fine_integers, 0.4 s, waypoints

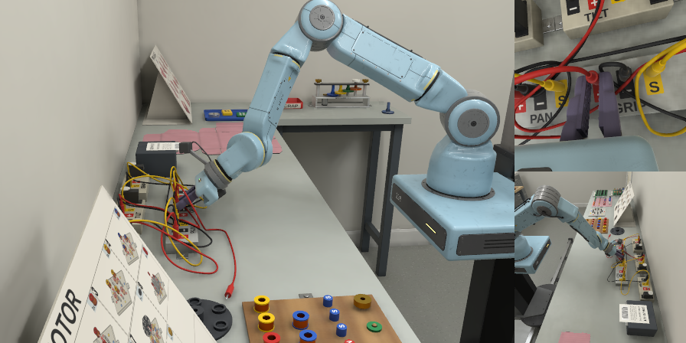R 720 6 56, 79 0 -61, 0 -100 0, 10. Base. Camera 711 1104 511, -14 -93 -33, -99 14 2
72048,642,5585,28150,2,13834,1037,0,0,0

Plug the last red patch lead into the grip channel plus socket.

72134,609,4038,28159,-6,13816,0,1,14,0
